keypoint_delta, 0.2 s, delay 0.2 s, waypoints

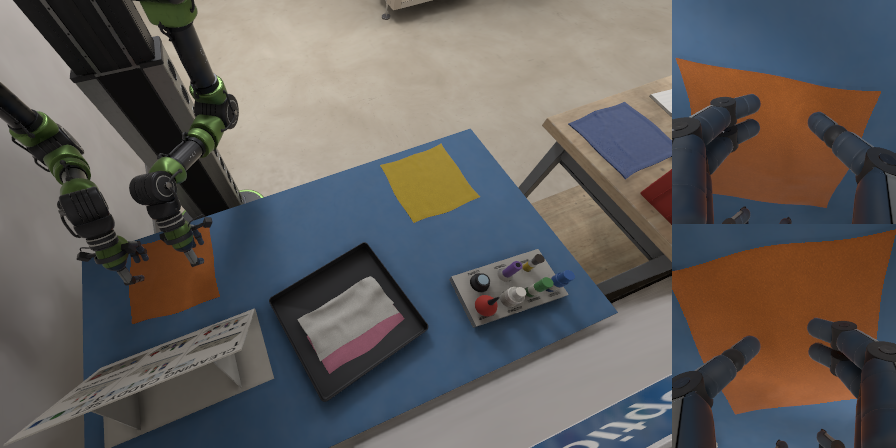R -570 836 315, 0 100 2, -24 -2 97, 40, tips 0 -29 146, 12 28 147, -12 28 147. L -416 837 363, 0 100 2, 37 2 -93, 40, tips 0 29 145, 12 -28 147, -12 -28 146. Base. Camera 1738, -2 88 47, 100 3 0

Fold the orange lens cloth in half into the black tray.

R474539494499499501501501493t500501500i500500500m500499500 L476539495501500498501501498t500500500i500500500m500500500 B500500500
